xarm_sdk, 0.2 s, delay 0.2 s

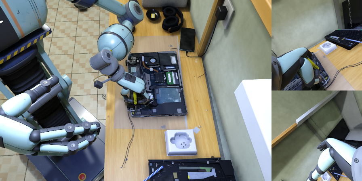R 506 -37 492, 7 94 -32, 99 -10 -8, 96, tips 15 -12 123, 21 106 124, 4 106 125, -13 107 122. L 427 219 78, 20 -8 -98, -81 -58 -12, 6, tips 18 -32 106, 19 -61 107, 7 -44 66, -11 -42 59. Camera 707 -103 814, -36 41 -84, 74 67 1
right.set_servo_cartesian([506.0, -37.0, 492.1, -165.8, -70.7, 70.8])
right.set_gripper_position(850)
right.move_thumb(14.9, -12.0, 123.1)
right.move_index(21.1, 105.6, 124.2)
right.move_middle(3.9, 106.3, 125.3)
right.move_ring(-12.5, 106.7, 121.6)
left.set_servo_cartesian([427.3, 219.4, 77.7, -173.3, -10.1, -55.7])
left.set_gripper_position(52)
left.move_thumb(17.9, -31.7, 106.3)
left.move_index(18.8, -61.4, 107.4)
left.move_middle(6.7, -43.8, 66.4)
left.move_ring(-10.7, -41.6, 58.6)

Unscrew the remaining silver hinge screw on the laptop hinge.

right.set_servo_cartesian([506.1, -36.9, 491.8, -165.9, -70.7, 70.9])
left.set_servo_cartesian([430.4, 221.0, 77.7, -172.7, -10.0, -72.6])
left.set_gripper_position(50)
left.move_thumb(17.9, -31.6, 106.6)
left.move_index(18.8, -61.6, 107.4)
left.move_middle(6.7, -43.6, 73.5)
left.move_ring(-9.8, -40.1, 65.1)
